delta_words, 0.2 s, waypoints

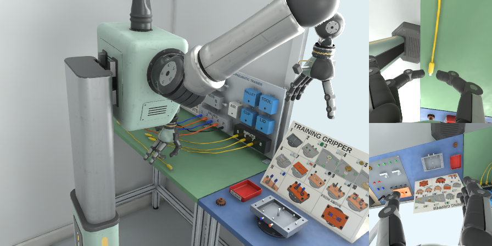R 406 370 976, 0 100 0, -49 0 87, 126, tips 0 -75 145, 23 74 147, 0 74 147, -23 74 147. L -27 801 1339, -1 99 -10, 79 7 60, 21, tips 0 20 129, 23 -103 129, 0 -18 130, -23 -103 129. Base. Camera 1707, 3 42 91, 100 -6 0

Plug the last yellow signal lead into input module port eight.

R right 0i500500500m500500500 L left 4 down 4 near 1 tipaway 0 open 1t500500500i500501501m500500500r500500500
